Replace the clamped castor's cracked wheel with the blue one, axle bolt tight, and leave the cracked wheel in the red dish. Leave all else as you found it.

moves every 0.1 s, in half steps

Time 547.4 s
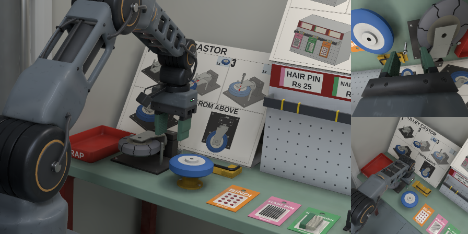C517 R505609574500600500415500552054e474526503

R434498486500500500540
R434500483
R434500483
R437500486
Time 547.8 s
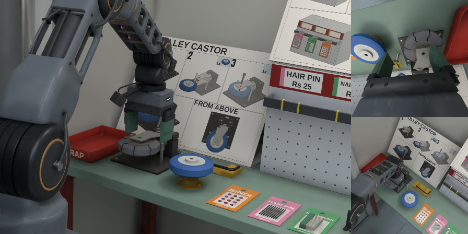C517 R493609571500600500415500552086e467520499

R441500487
R458500490
R475500494
hold
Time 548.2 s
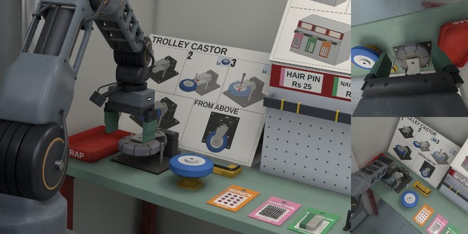C517 R482609569500600500415500552094e463518497

hold
hold
hold
R500500500
hold
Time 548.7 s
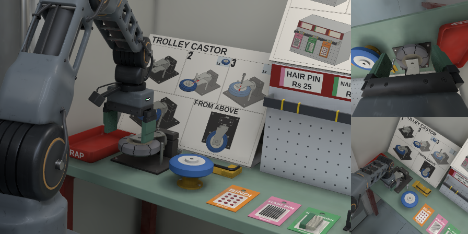C517 R482609569500600500415500552094e463518497

hold
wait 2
R500504500
R500510500
R501524501
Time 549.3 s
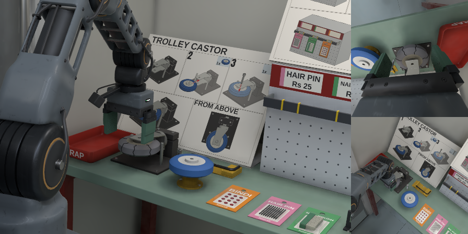C517 R482610569500600500415500552094e463518497

R500536503
R501540504500502500500
R503538506
R504530507
